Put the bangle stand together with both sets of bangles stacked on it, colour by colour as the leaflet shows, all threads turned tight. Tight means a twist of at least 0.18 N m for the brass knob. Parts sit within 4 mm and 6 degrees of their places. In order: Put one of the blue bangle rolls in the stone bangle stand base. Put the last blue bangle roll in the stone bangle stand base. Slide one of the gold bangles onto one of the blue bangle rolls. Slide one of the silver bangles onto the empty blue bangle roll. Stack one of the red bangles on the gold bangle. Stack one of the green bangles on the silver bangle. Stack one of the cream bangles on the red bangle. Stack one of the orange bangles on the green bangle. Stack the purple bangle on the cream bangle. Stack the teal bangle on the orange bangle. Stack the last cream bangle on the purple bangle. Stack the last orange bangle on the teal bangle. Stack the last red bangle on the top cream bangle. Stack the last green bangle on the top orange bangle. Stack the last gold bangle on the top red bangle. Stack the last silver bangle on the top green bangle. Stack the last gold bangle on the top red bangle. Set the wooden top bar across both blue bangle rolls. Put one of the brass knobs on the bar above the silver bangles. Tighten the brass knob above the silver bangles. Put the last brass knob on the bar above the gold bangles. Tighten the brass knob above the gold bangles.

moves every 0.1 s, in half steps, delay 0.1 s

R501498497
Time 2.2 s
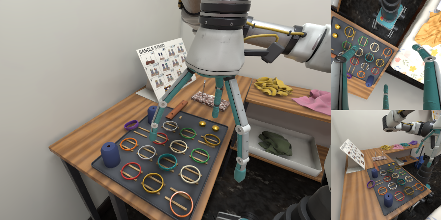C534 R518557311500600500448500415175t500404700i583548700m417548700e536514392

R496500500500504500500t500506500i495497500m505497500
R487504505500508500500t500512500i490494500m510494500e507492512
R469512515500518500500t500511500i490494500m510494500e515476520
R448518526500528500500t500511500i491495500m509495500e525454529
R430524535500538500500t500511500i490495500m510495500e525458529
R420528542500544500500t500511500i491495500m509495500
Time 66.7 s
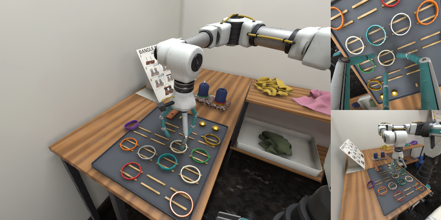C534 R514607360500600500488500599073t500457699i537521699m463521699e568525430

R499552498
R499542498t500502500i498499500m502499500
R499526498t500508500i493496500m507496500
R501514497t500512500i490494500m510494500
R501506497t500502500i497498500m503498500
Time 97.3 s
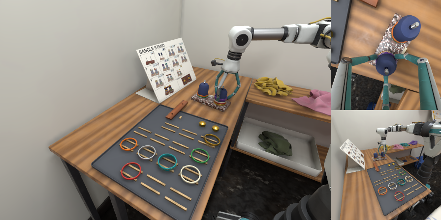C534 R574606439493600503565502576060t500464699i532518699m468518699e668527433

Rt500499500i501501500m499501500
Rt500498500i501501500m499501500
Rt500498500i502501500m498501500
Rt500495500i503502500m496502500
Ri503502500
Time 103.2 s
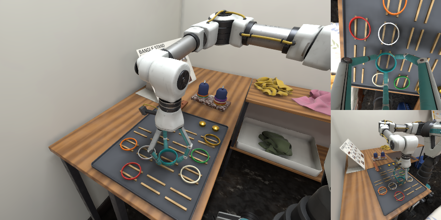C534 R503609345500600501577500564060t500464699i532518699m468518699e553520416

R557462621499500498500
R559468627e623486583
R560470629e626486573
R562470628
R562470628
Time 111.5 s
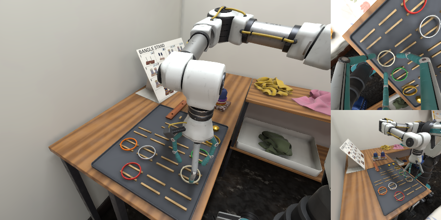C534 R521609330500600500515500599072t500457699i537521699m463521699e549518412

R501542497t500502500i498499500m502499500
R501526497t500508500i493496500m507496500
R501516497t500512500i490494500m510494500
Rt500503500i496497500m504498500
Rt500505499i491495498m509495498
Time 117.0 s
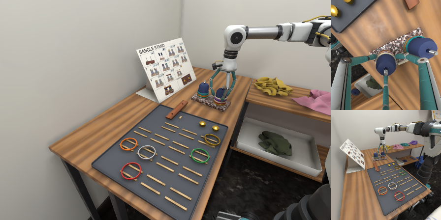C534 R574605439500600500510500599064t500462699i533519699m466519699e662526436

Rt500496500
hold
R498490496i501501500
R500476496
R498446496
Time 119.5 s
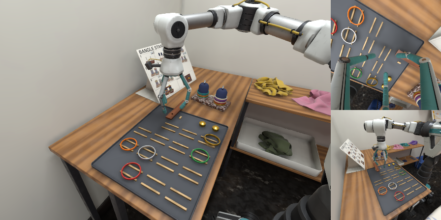C534 R503591390501600500555500584073t500457699i537522699m463521699e579512434

R382510413501524502500
R382510413501522502500
R382510413501522502500
R388520419499522503500
R403540428499520503500
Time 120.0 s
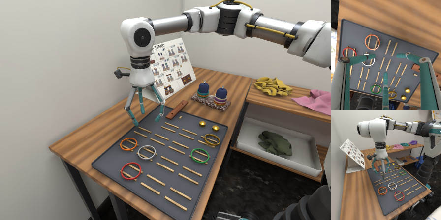C534 R479594373501600500568499573073t500457699i537522699m463521699e555514418

R428554447502514504500
R458558467502508504500
R482544484
hold
hold
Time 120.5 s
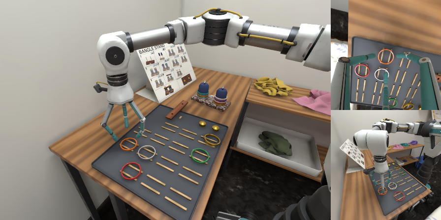C534 R465603363501600500575500567073t500457699i537522699m463521699e543520405

hold
hold
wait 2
R501508497
R501520497
R501540497
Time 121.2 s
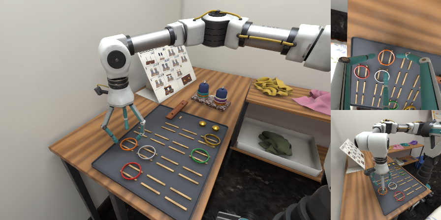C534 R465605363500600500575500567073t500457699i537522699m463521699e543521405

R499552498
R501552497
R501542497t500502500i498499500m502499500
R501526497t500508500i493496500m507496500
R501514497t500512500i490494500m510494500
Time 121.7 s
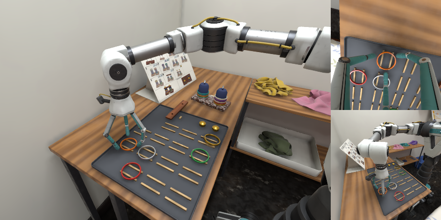C534 R465614363500600500575500567072t500458699i537521699m463521699e543526405

Rt500502500i496498500m504498500
Rt500505499i491495498m509495498
Rt500510498i486491497m514492497
Rm514492497
Ri487492497
hold
R500492500
R502478499
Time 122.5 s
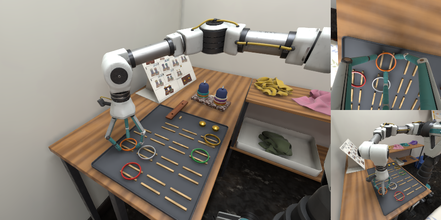C534 R465616363500600500575500567060t500464699i532519699m468518699e542527405

R511456511e510472513
R531434528
R555430553
R578442578
R593456594499500498500
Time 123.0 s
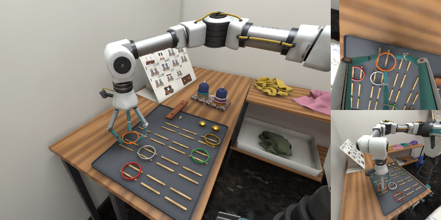C534 R468608367499600500575500567060t500464699i532519699m468518699e546521409

R600466601
R603468602
R603470602
R603470602
R601470603e617486564
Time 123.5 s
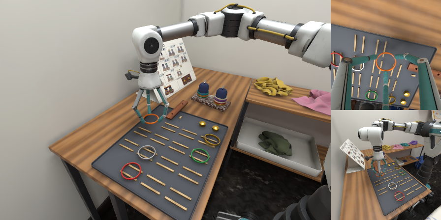C534 R488600387499600500575501567060t500464699i532518699m468518699e567516428

R601470603e619488557
R601470603e620492550
R603472602e624496544
R603470602e626500537
R603470602e624498529
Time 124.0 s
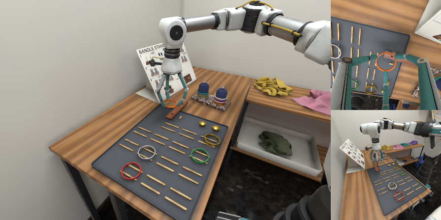C534 R508595408499600500575501567060t500464699i532518699m468518699e591514440

R603470602
R603472602
R603472602
R601472603
R603474602
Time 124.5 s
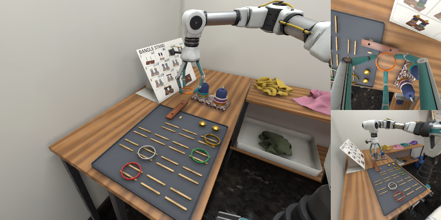C534 R528590430499600500575501567060t500464699i532518699m468518699e617514444

R601478603
R600484599i487491497
R585488586
R566492566
R543494541
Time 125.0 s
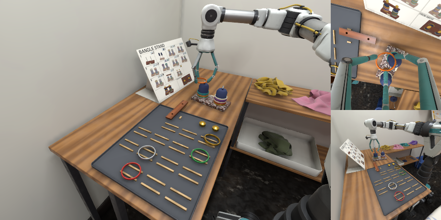C534 R548586450499600499575501567060t500464699i532518699m468518699e637518443

hold
hold
R502498499
hold
hold
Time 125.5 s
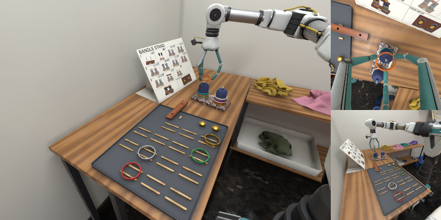C534 R554586456500600500575500567060t500464699i532518699m468518699e642519442

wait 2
R501506497
R501520497
R504546498e506506500
R504570498
R503582497
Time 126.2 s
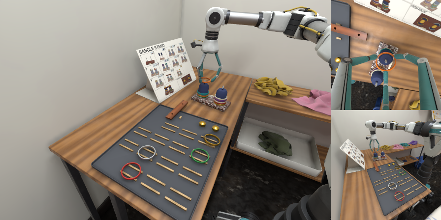C534 R554590456500600500575500567060t500464699i532518699m468518699e642520443

R501582497
R501566497
R501544497t500508499i490494498m510494498
R501522497t500503500i497498500m503498500
R500508496501502502500t500499500i501500500m499500500
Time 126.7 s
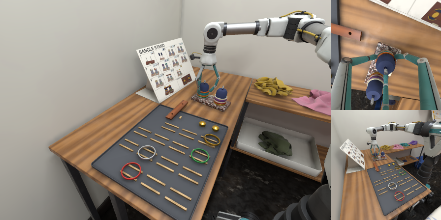C534 R554604456500600500575500567060t500464699i532518699m468518699e642522443

Rt500499500i501501500m499501500
R501500497500502500500t500498500i501501500m499501500
Rt500498500i502501500m498501500
Rt500495500i504502500m496502500
Rm496502500
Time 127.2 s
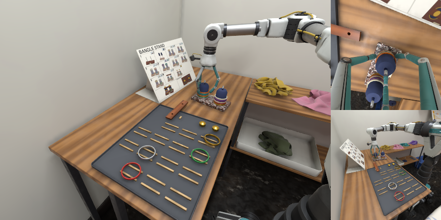C534 R554605456500600500575500566066t500461699i535520700m466519699e642523443

hold
R501488497m499501500
R501474497
R500446496
R498412494
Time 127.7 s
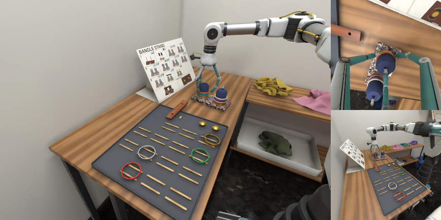C534 R554603456500600500575500566073t500457699i537521700m463521699e642522443

R490398482
R475404461500502500500
R456432431500504500500e459470506
R439460404500506500500
R427486385500508500500
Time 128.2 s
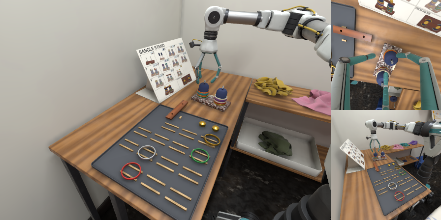C534 R550587450500600500576501565073t500457699i537521700m463521699e640519443

R421498377500508500500
R417506374500508500500
R419508371500508500500
R419508371500508500500e393484497
R419508371500508500500e393482492
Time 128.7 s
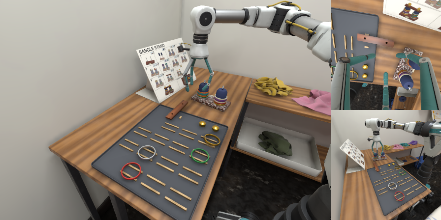C534 R534587426500600500580500561073t500457699i537521700m463521699e622515444

R419508373e385480485
R419508371498506501500
R419510371498508501500
R417510372498508501500
R417510374500508500500
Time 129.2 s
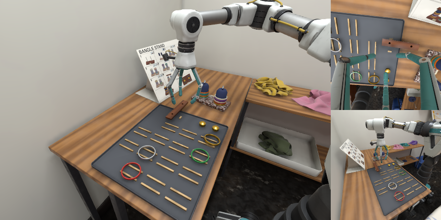C534 R517589401501600500583499556073t500457699i537521700m463521699e598511441

R417508374501508502500e377494449
R419508373501508502500e381494443
R419508373499508503500e384494435
R419508371499508503500
R419508371
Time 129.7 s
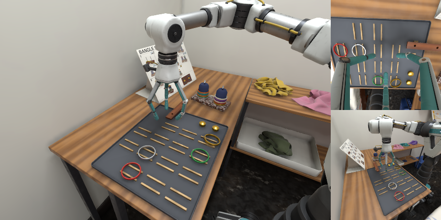C534 R500592376501600500586499552073t500457699i537521700m463521699e572509430

R419510371501506502500
R419510373500508500500
R419510373500508500500
R419510373499508503500
R424520380499508503500
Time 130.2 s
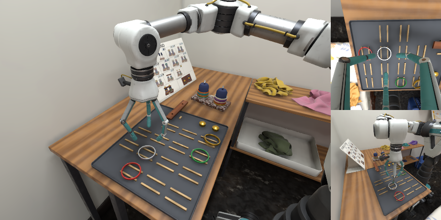C534 R484594351501600500588499547073t500457699i537521700m463521699e550511412

R433540396
R450554421
R471558451501502502500
R488544477
hold
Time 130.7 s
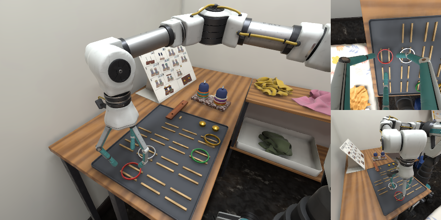C534 R472603334501600500590499544073t500457699i537521700m463521699e537516395

hold
hold
hold
R499508498
R499520498
R501540497
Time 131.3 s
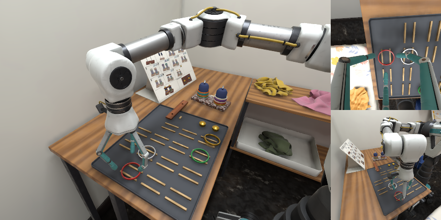C534 R472605333500600500590500544073t500457699i537521700m463521699e536518394

R501554497
R501552497
R499542498t500503500i497499500m502499500
R501526497t500508500i493496500m507496500
R501514497t500512500i490494500m510494500
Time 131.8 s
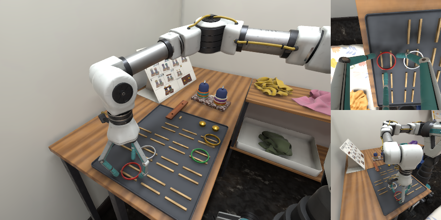C534 R472614333500600500590500544072t500458699i537521700m463521699e535523393

Rt500503499i495497499m505497499
Rt500505499i491495498m509495498
Rt500509498i486492497m514492497
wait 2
R502488499
R503472503e505480507
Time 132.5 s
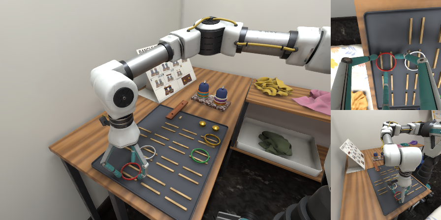C534 R472616333500600500590500544060t500464699i532518699m468518699e535524393

R518448518
R537430537
R564436560
R581450581
R596466595
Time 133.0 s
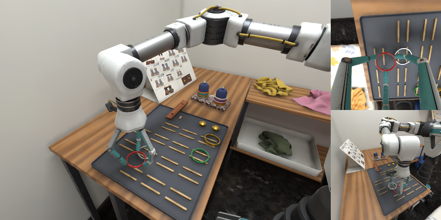C534 R478606340499600500590500544060t500464699i532518699m468518699e540518400

R600472599
R600476601499500498500
R600476599
R600476599e613484590
R600476599
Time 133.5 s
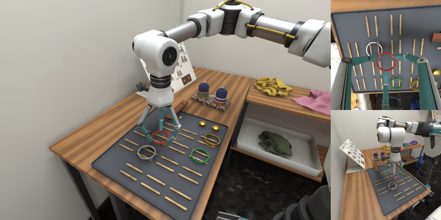C534 R498601360499600500590501544060t500464699i532518699m468518699e558513421

R600474599
R600474599
R600474599
R600474599e639496553
R600476599
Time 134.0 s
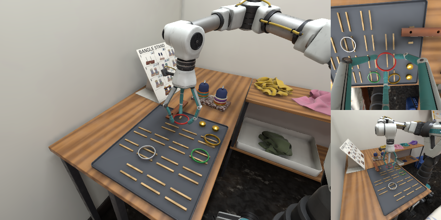C534 R518596381499600500590501544060t500464699i532518699m468518699e583511436

R600476599
R600476599i486494497m514494497
R600476599
R600474599
R600474599
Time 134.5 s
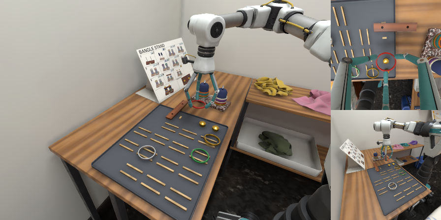C534 R538592402499600499590501544060t500465699i532518699m468518699e613512444

R600476599
R600476599
R600478599
R600480599
R596486596
